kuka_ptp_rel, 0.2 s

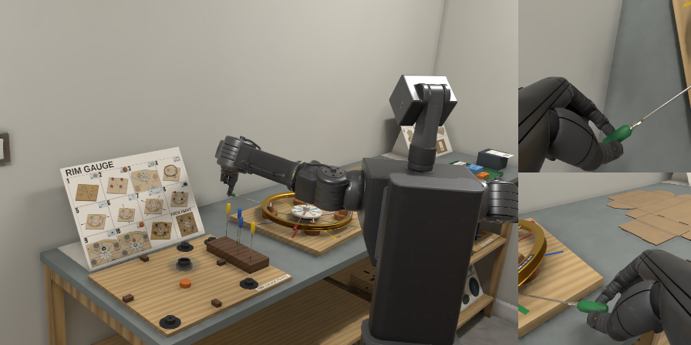R joints 62 49 -81 117 32 -43 104, 519 -45 63, 6 68 -73, 100 -8 0, 1, tips 14 30 104, 14 50 105, 6 38 53, -9 36 47, -17 34 44. L joints 103 62 -125 64 101 -34 -4, 615 520 77, 3 12 -99, -100 3 -2, 2, tips 13 -28 104, 14 -47 105, 5 -38 53, -8 -36 48, -17 -33 44. Torso joints 711. Base. Camera -1304 340 787, 95 4 -31, 6 -100 7

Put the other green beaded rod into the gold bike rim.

R: PTP_REL {A1 0.73, A2 -0.08, A3 0.13, A4 0.18, A5 0.90, A6 -0.49, A7 -0.24}
R: GRIP(0.0)
L: PTP_REL {A1 0.35, A2 0.12, A3 1.04, A4 -0.74, A5 1.76, A6 -1.79, A7 -1.68}
L: GRIP(0.0)
